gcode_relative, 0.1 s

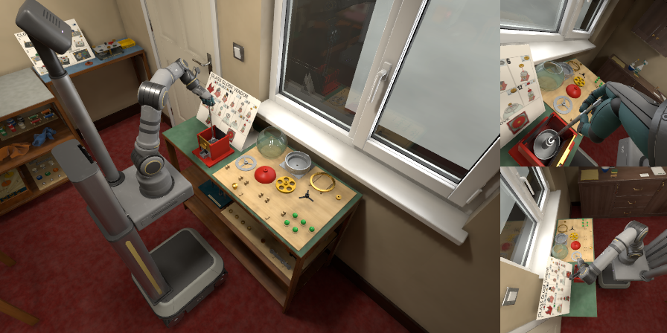R 460 116 1112, 22 3 -98, 12 -99 0, 0, tips 8 32 89, 16 44 92, 5 37 53. Base. Camera -182 -845 1920, 47 49 -74, 73 -69 0

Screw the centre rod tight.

G91 G1 X0.2 Y0.0 Z0.3 A-0.1 B0.1 C-0.1 S0.5
